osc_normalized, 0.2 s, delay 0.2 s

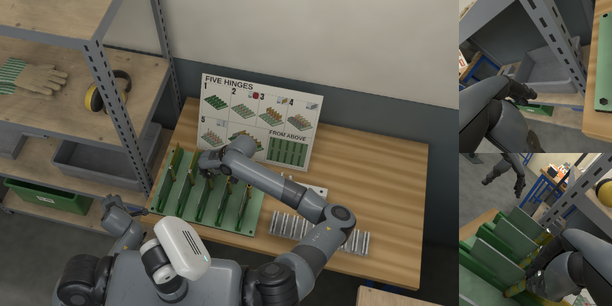R 532 8 121, 2 3 -100, 16 99 3, 0, tips 17 40 124, 24 54 125, 6 56 125, -14 43 56. L 385 295 56, 0 0 -100, -82 -57 0, 96, tips 17 13 122, 29 -106 123, 6 -107 125, -18 -107 121. Base. Camera -193 -179 1537, 50 8 -86, 11 -99 -3

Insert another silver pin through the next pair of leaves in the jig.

[0.004, -0.002, -0.004, 0.000, 0.000, 0.000, 1.00, 0.000, 0.000, 0.000, 0.000, 0.000, 0.000, 0.000, 0.000, 0.000, 0.000, 0.000, 0.000, 0.000, 0.000, 0.000, 0.000, 0.000, 0.000, -1.00, 0.000, 0.000, 0.000, 0.000, 0.000, 0.000, 0.000, 0.000, 0.000, 0.000, 0.000, 0.000, 0.000, 0.000, 0.000]
